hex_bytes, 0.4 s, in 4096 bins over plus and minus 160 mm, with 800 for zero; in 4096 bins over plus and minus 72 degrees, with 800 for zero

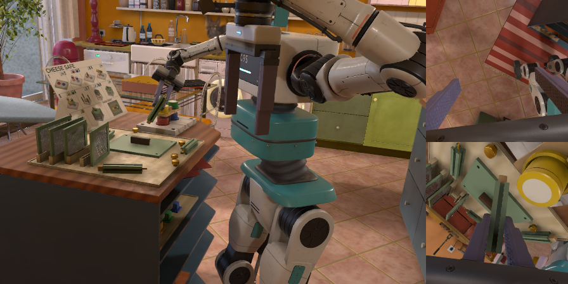R -195 366 1521, -18 62 -77, 86 47 18, 24. L 69 185 706, 0 100 0, -35 0 94, 128. Base. Camera 1356, 2 32 95, 100 -5 0

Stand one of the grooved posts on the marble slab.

79D8FF74E85A7C39CCE1D800800800800800800000800800800
